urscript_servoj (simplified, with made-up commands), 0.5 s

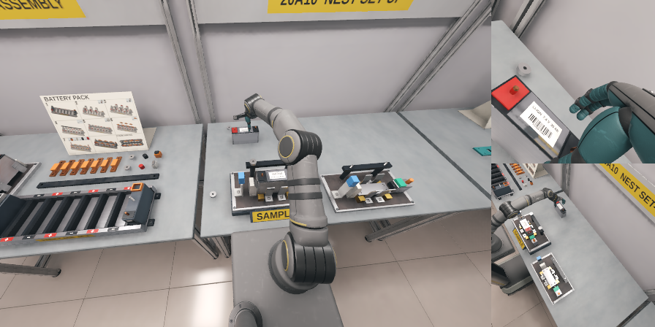R joints 8 54 29 58 -42 39 27, 692 69 130, 0 -3 -100, 100 0 0, 64, tips 12 1 104, 17 77 105, 3 78 105. Torso joints 576. Base. Head -6 53. Camera 15 152 690, 60 -6 -80, -10 -100 0
servoj([0.1388, 0.9420, 0.4988, 1.0042, -0.7257, 0.6878, 0.4661])
rq_move(54)
set_thumb([0.012, 0.001, 0.104])
set_index([0.017, 0.077, 0.105])
set_middle([0.003, 0.078, 0.105])
set_torso([0.576])
set_base([0.000, 0.000, 0.0000])
set_head([-0.0986, 0.9201])

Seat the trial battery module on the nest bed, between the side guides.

servoj([0.0882, 1.0405, 0.5140, 0.8487, -0.7088, 0.7324, 0.4307])
rq_move(53)
set_base([0.000, 0.000, -0.0001])
